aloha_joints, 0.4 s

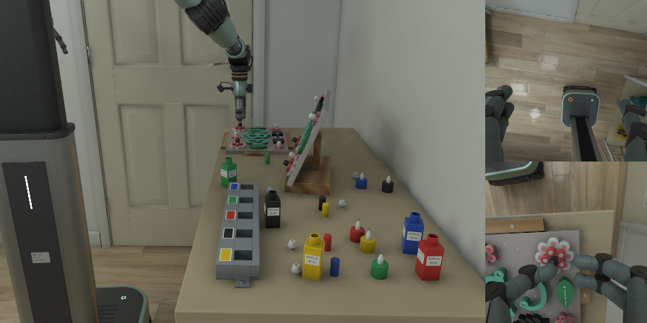R joints -6 43 66 48 -67 -12, 342 -566 49, 0 0 -100, 100 -10 0, 19, tips 0 -19 133, 12 16 130, -12 16 131. L joints 35 -7 80 -6 -115 91, 577 187 287, 0 0 -100, 0 -100 0, 126, tips 0 75 145, 12 -74 147, -12 -74 147. Torso joints 930. Base. Camera -1175 -477 420, 94 -6 -33, -7 -100 0
[0.610, -0.125, 1.395, -0.113, -2.006, 1.595, 1.00, 0.000, 0.075, 0.145, 0.012, -0.074, 0.147, -0.012, -0.074, 0.147, -0.103, 0.757, 1.156, 0.830, -1.170, -0.206, 0.15, 0.000, -0.019, 0.133, 0.012, 0.016, 0.130, -0.012, 0.016, 0.131, 0.930, 0.000, 0.000, 0.000]

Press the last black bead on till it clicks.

[0.609, -0.124, 1.396, -0.113, -2.006, 1.595, 1.00, 0.000, 0.075, 0.145, 0.012, -0.074, 0.147, -0.012, -0.074, 0.147, -0.157, 0.833, 1.271, 0.889, -1.212, -0.137, 0.36, 0.000, -0.032, 0.130, 0.012, 0.031, 0.130, -0.012, 0.031, 0.131, 0.930, 0.000, 0.000, 0.000]
